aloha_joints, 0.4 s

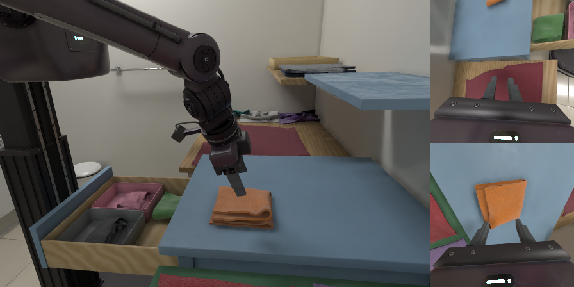R joints 85 51 -108 95 -44 -1 -45, 549 -177 247, 26 32 -91, 0 94 33, 58. L joints 90 102 -115 122 -35 4 9, 412 324 298, 45 -42 -79, -87 0 -50, 24. Torso joints 793. Base. Camera 574 -691 510, -14 93 -33, 99 14 -4
[1.571, 1.776, -1.999, 2.135, -0.603, 0.072, 0.156, 0.22, 1.484, 0.884, -1.890, 1.652, -0.764, -0.024, -0.793, 0.53, 0.793, 0.000, 0.000, 0.000]

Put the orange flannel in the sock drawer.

[1.623, 1.782, -2.043, 2.134, -0.615, 0.069, 0.150, 0.22, 1.535, 0.617, -1.928, 1.596, -0.964, -0.200, -0.612, 0.53, 0.793, 0.000, 0.000, 0.000]
